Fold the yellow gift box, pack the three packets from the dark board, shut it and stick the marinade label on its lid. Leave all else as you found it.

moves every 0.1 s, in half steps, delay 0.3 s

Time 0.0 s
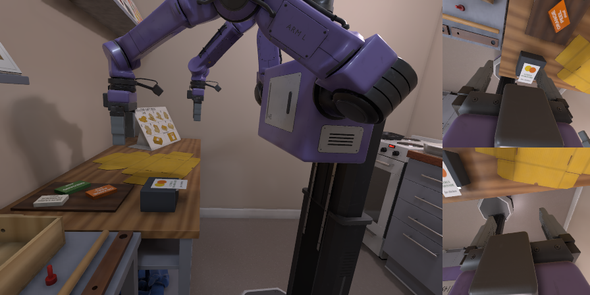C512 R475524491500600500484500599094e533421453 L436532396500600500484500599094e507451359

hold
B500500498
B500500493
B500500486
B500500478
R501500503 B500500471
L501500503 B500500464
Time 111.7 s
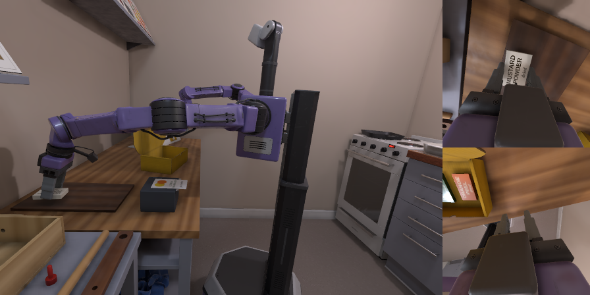C512 R450552575500600500499500600034e526487609 L374577407475597494478500597049e469510391

L595478600501522498500e531496466
L597480600501522498500
L598480601501522498500
L598480601501522498500
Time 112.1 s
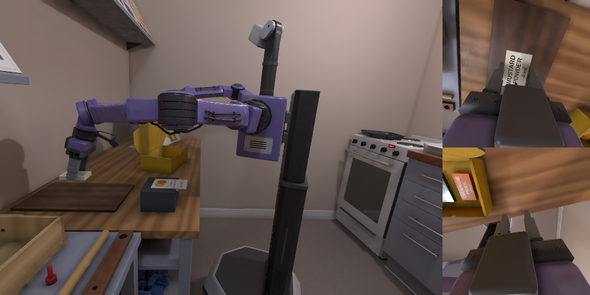C512 R450552575500600500499500600034e526487609 L389569423473596497489500599049e476507383

L598482601499522497500
L597482600499522497500
L594482601501522498500e490492511
L591484607501522498500e483490517
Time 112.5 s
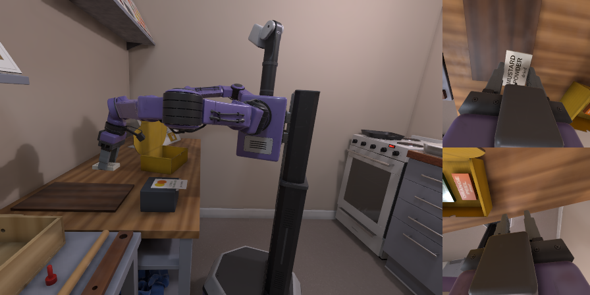C512 R450552575500600500499500600034e526487609 L405566440473596501502500600049e479506380

L579486614501518498500e463488540
L562490622501512498500
L543494630
L529500635
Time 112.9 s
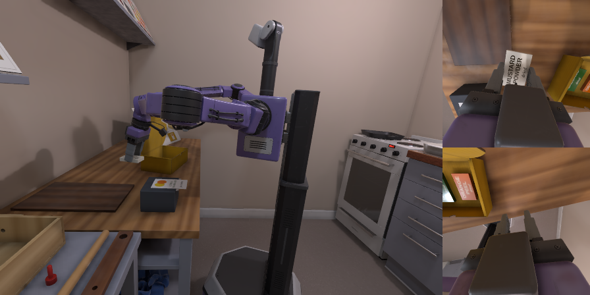C512 R450552574500600500499500600034e526487609 L421563458474596504515500599049e476504383

L521500638500502500500e439474611
L521500638e447482614
L521498638e455488620
L520502633e464492620
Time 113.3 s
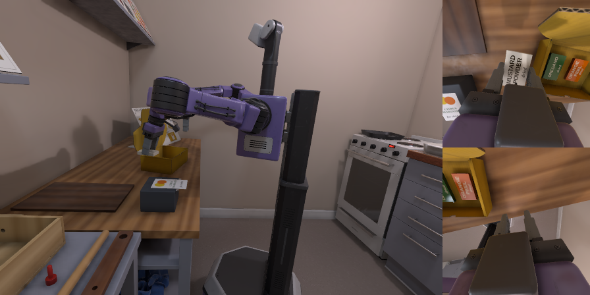C512 R450552575500600500499500600034e526487609 L427562481475597504517500599049e465499399

L516530616e472508606
L513564590e479526587
L506600554e484548559
L502616523e488556530
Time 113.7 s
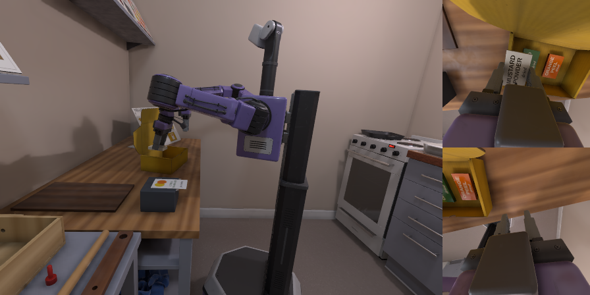C512 R450552575500600500499500600034e526487609 L430563504475597504518501598049e458497420

L500602504e492554512
L501574498
L499540497
hold
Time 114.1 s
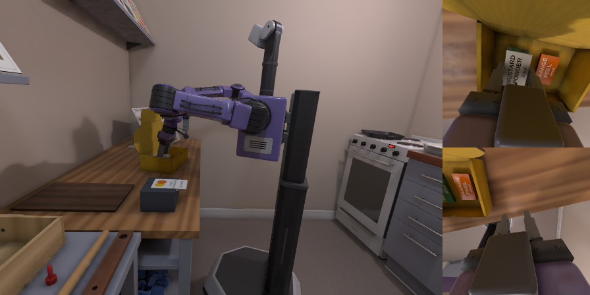C512 R450552575500600500499500600034e526487609 L431581511475597504518500598049e456506428

hold
hold
hold
hold
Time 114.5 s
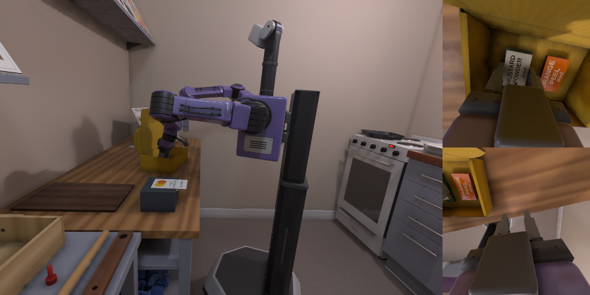C512 R450552575500600500499500600034e526487609 L431586511475597505518500598049e455508429

L500502500500500500519
hold
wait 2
L503494499
L508484497
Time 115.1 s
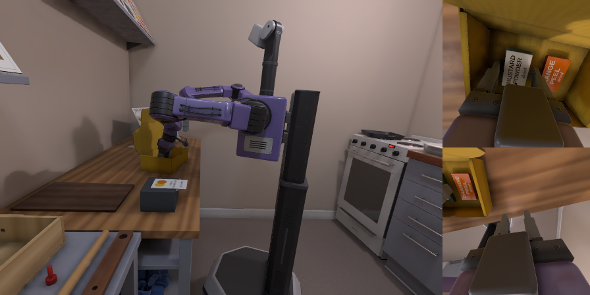C512 R450552575500600500499500600034e526487609 L431586511475597505518500598068e455508429

L510480498
hold
hold
hold
hold
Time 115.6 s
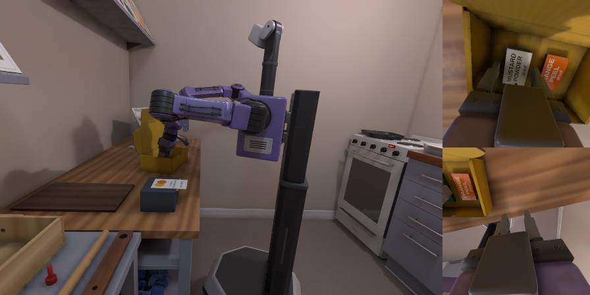C512 R450552575500600500499500600034e526487609 L432584510475597505518500598068e456507428

R500496500 L500496500
R500486500e498486499 L500486500e501488498
R500470500e498470499 L500470500e501474498
R500454500e498454499 L500454500e501456498
R501442498e501446498 L501442498e501444498
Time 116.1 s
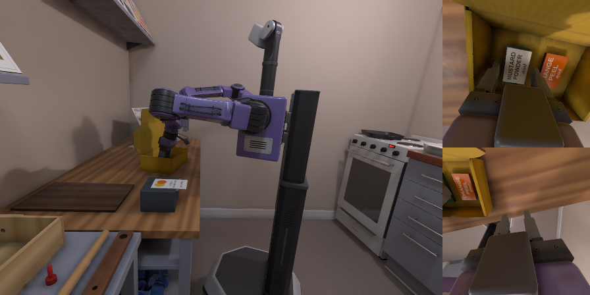C512 R450551575500600500499500600034e526487609 L432583510475597505518500598068e456506428

R500440500e501444498 L501440498e501442498
R500440500e501446498 L500440500e501444498
R500448500e500450500 L500448500e500450500
R500450500e500450500 L500450500e500450500
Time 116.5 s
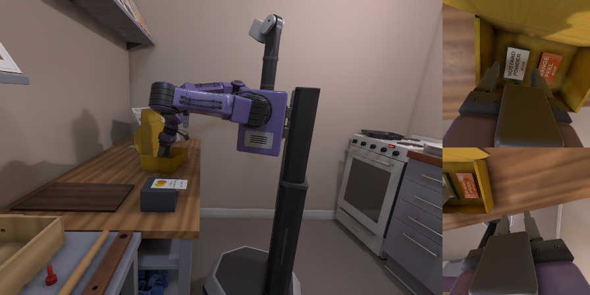C512 R450543574500600500499500600034e526478609 L432575510475597505518500598068e456497428

R500452500e500450500 L500452500e500452500
R502452501e500450500 L500452500e500452500
R502450501e500452500 L500450500e500450500
R500452500e500452500 L500452500e500450500
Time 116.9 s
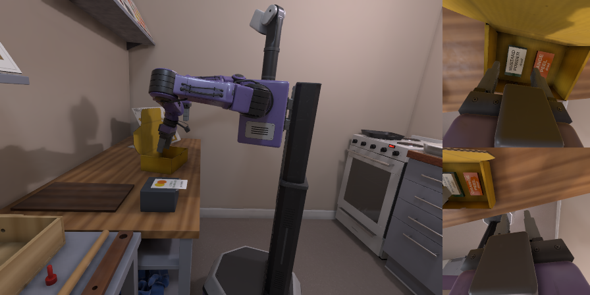C512 R450534575500600500499500600034e526469608 L432566510475597505518500598068e456489428

R500452500e498452499 L500452500e500452500
R501454498e498452499 L500454500e500454500
R501462498e497458501 L500462500e499458502
R500476500e497470501 L500476500e499470502
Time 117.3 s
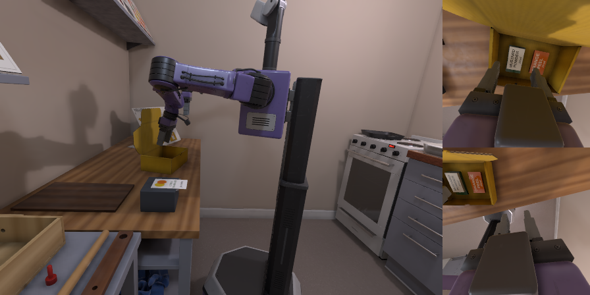C512 R450525575500600500499500600034e526461608 L432557510475597505518500598068e456480428

R500490500
hold
L500498500
hold
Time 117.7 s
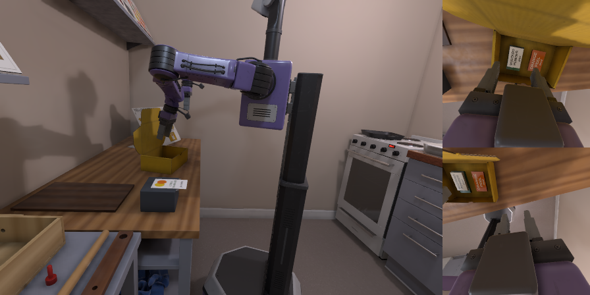C512 R450519575500600500499500600034e526455609 L432551510475597505518500598068e456474428

hold
hold
B496500506
B487500520
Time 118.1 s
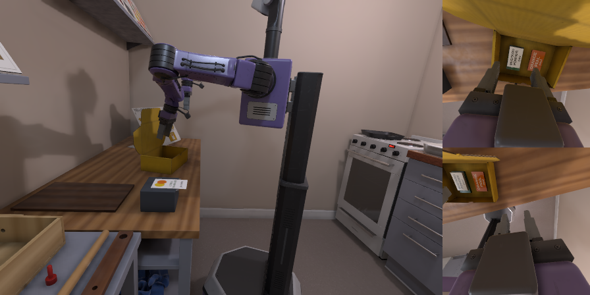C512 R450519575500600500499500600034e526455609 L432551510475597505518500598068e456474428

L502498496 B477499535
R505494494 B474499540
B480499530
hold
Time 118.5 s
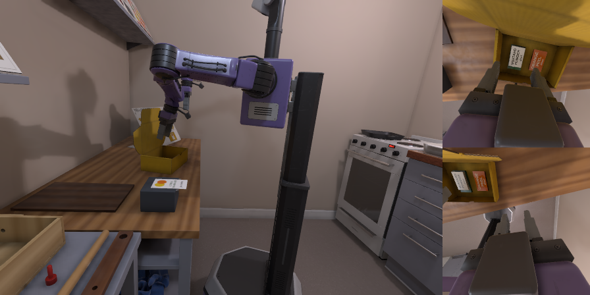C512 R449520570500600499495501600034e525455605 L434552506475597503514500599068e464474421

R493506510 L494504508
hold
L495504506
hold
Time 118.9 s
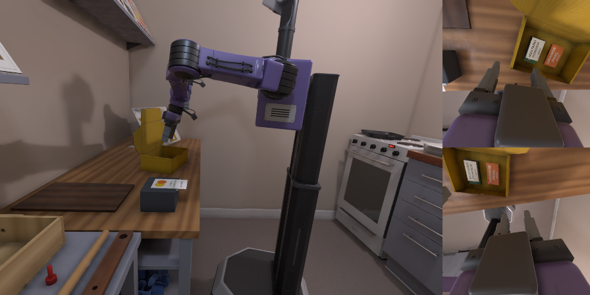C512 R452518558499600500488500599034e523455602 L442550493474596502507499600068e472474414

hold
hold
hold
hold
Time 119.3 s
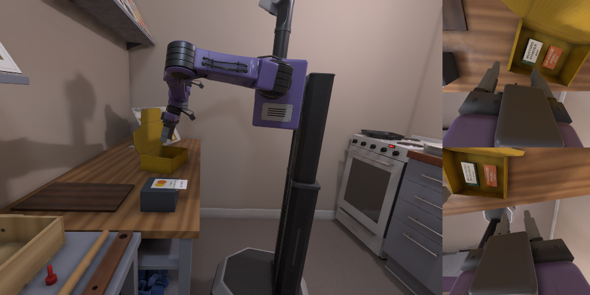C512 R451519560500600500488500599034e524455602 L440551495474597502507500600068e472474415

hold
hold
R495508497499484502500 L493488490499522497464
R484520501496466503500 L483478485498542495500
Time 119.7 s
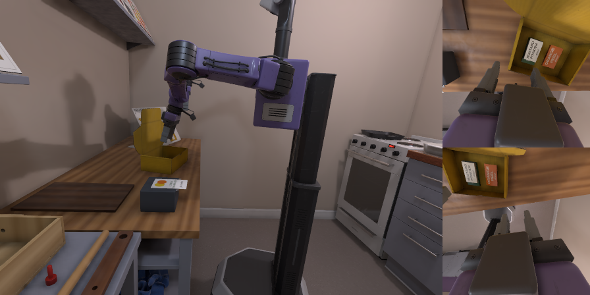C512 R451520561500600500488500599034e524455602 L440551495475597502507500600068e472474415

R477530502495454502500 L474472481497558492500e506506468
R475530502494452504500 L472470480495564491500e507514466
R478530501496452505500 L474470479495564491500
R478528501496452505500 L474468479497564492500
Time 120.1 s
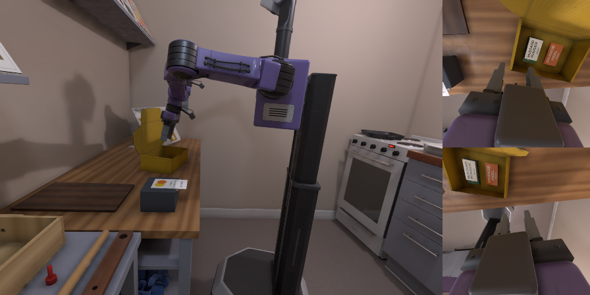C512 R450521560499600498477501597034e522457602 L439549493477597505522501598032e473474411

R477528502496450505500 L476470480497564492500
R475528502496450505500e487532499 L474470479495564491500
R472526503496450505500e486536498 L473470478495564491500
R470524503496452505500 L473470478495564491500
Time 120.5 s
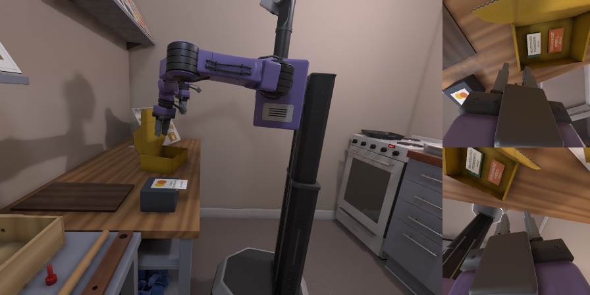C512 R446527560498600495449503586034e520462602 L434543489485598510557500582032e474476407

R465518504496452505500 L470468479497564492500e497512507
R462514502495452506500 L466470482498564495500
R454506503495452506500 L459472488497564496500
R445498505497452507500 L450474494498564499500
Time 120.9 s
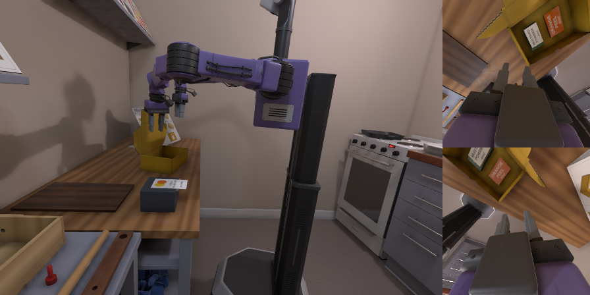C512 R441531561498600492426504567034e517468601 L429538486494599512584498554032e474477407

R438492506497450507500 L436474505501564503500
R433492506497452507500 L425480514505562504500
R440512505499458506500e460528453 L425506518505556504500e487526571
R452532504499468506500e468534461 L435530516504546506500
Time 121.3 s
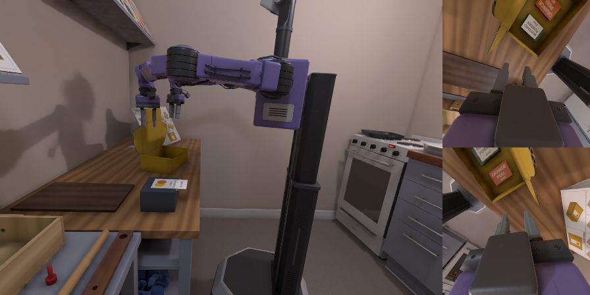C512 R432532562498599488409503542034e511471596 L422533484501599511598497518032e472478412

R472534503500480504500e480532477 L459534512502528505500
Re491518491
L495504502501504503500
hold
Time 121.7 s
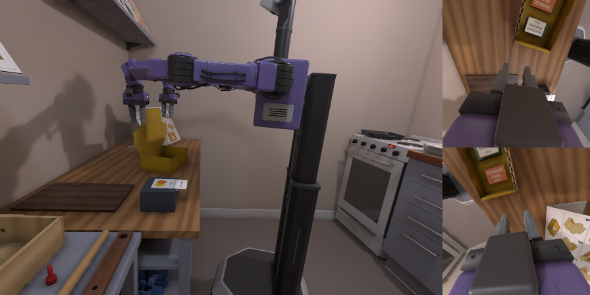C512 R422534563498599486402501519034e505476589 L410535486504599514599498486032e471482424

hold
hold
R497502501
hold
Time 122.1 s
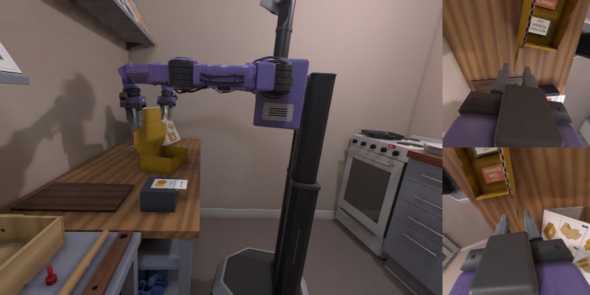C512 R422536563497599486401499517034e505477588 L408536487503599514598500482032e471482425

R500510500500502500496 L502510501500500500497
R501528503 L502530501500500500497
R500548504499502497500 L501548503
R498560504 L499558502
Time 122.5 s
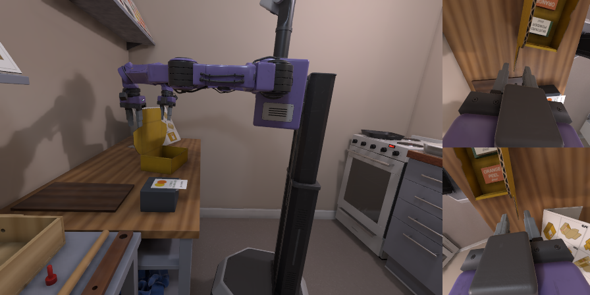C512 R421536563497599486401499517034e505477588 L408536487503599514598500482032e471482425

R497552501 L499550502
L502530501499500502500
R501510498
R503500499
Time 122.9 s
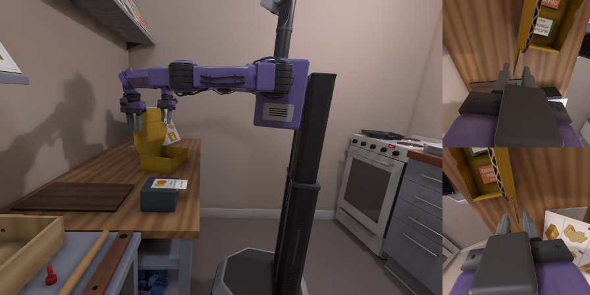C512 R421544563498599486402501518030e504481587 L408544487503599514598500483029e471486426

hold
hold
hold
R500500500500500500470 L498500499500500500471
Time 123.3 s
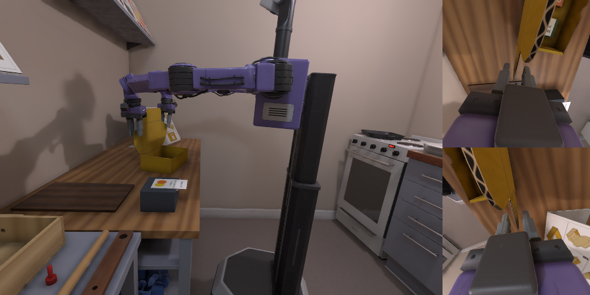C512 R421547563498599486402501518030e504481587 L408546487502599514598500482029e471486425

hold
hold
L502500501
R501500498500502500500 L502500501500496500500
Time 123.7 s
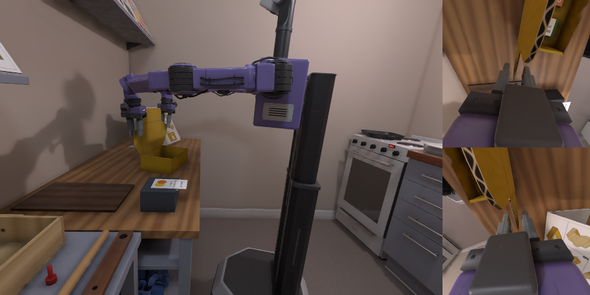C512 R421547563498599486402501518002e504481587 L408546487502599513598500483008e471486426

R507500499500514500500 L507500499500484500500e499506488
R513500495500532500500 L513500500500468500500
R521500492500552500500 L522500501500448500500
R526500488500568500500 L528500502500432500500
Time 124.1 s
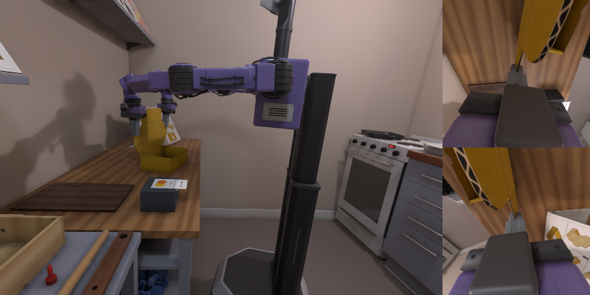C512 R421547563498599486402500519002e504481588 L408546487502599513599500484002e471486425

R528500482500582500500 L532500506500418500500e504486462
R529500476498588499500e521474525 L535500510500412500500
R529500472500592500500e518470517 L536500517502408501500
R528500469499592502500e513472510 L537502520501408503500
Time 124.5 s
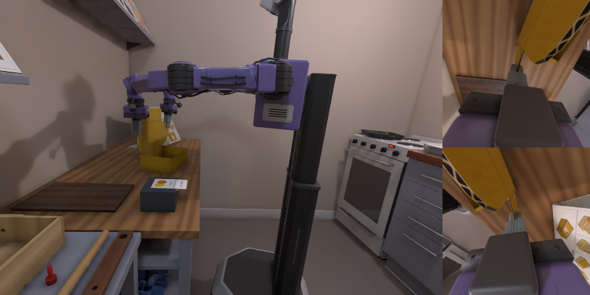C512 R425547562493599488413499549002e509477593 L412546487497599514599501515002e471485418

R529502467499590506500e510468507 L537504524504410506500
R528504464499588513500e509466504 L539506525506412511500
R529510463497582521500e514468509 L539510525511418519500
R530514463495576529500e511470505 L543516522514422526500
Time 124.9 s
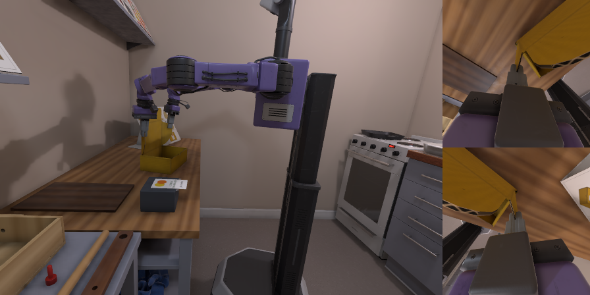C512 R430547557485599493451499587002e512472596 L418547490489599511576501565002e472482415

R533522467496566538500e514476509 L543522520519434535500
R536528470496556547500e513490510 L543528516520444542500
R539536478496540551500 L542536509521460550500
R539540483499526555500 L540540503520474551500
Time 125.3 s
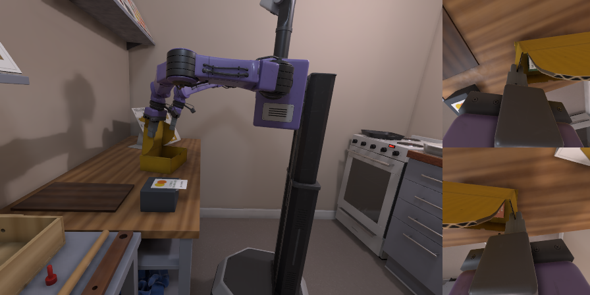C512 R435549551471596503499497600002e514467598 L425549494472596507535503594002e472478414

R535544487501514554500 L536544499517486552500
R530544492505506551500 L530544497514494551500
R525546494507502547500 L524546496510498549500
R520544496507502545500 L520544496509498546500
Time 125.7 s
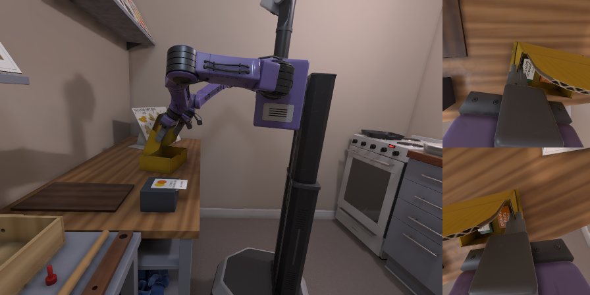C512 R441555547443582511522502598002e516470600 L432555496444582509513498599002e472479413

R517544497506502545500 L517544497509498546500e502568519
R514542498506500540500 L514542498508500544500e506572520
R510530498504500529500 L510530498505500531500
hold
